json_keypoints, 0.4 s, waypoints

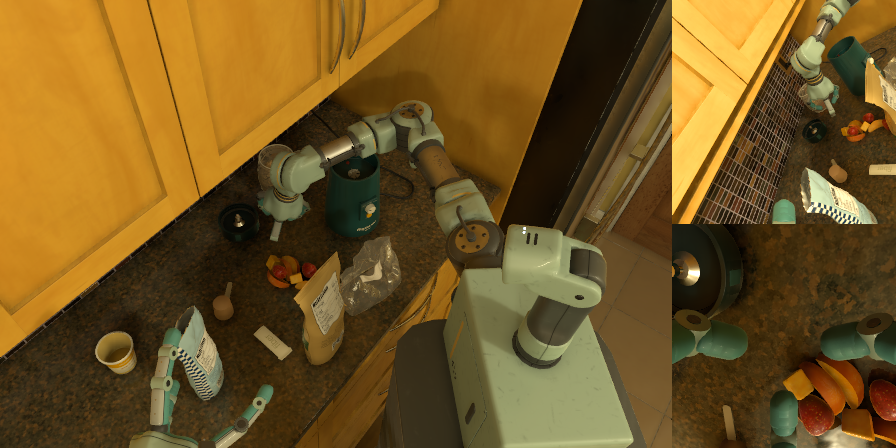R 423 -536 1011, 20 -21 -96, -73 62 -29, 46, tips 0 -31 133, 27 16 132, -27 15 132. L 480 40 1416, -26 -96 -7, -94 26 -20, 142, tips 0 82 147, 71 -41 147, -71 -41 147. Base. Camera 332 348 2105, -4 -62 -78, -100 5 1
{"right": {"points": [398.8, -510.0, 1126.1, 446.9, -556.2, 1021.0, 398.4, -515.2, 1001.7], "thumb": [0.0, -31.4, 132.6], "index": [26.9, 15.9, 132.4], "middle": [-26.8, 15.3, 132.3]}, "left": {"points": [510.7, 155.5, 1424.0, 403.5, 61.1, 1399.7, 556.6, 18.3, 1431.5], "thumb": [0.0, 82.0, 146.6], "index": [71.1, -41.0, 146.5], "middle": [-71.1, -41.0, 146.5]}, "base": [0.0, 0.0, 0.000]}

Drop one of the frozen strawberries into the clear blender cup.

{"right": {"points": [419.5, -447.2, 1098.4, 450.6, -462.5, 978.8, 395.3, -425.8, 978.2], "thumb": [0.0, -30.7, 132.3], "index": [26.3, 15.2, 132.3], "middle": [-26.4, 15.3, 132.5]}, "left": {"points": [510.8, 155.3, 1423.8, 403.7, 60.9, 1399.5, 556.7, 18.2, 1431.5]}, "base": [-0.1, 0.0, 0.000]}
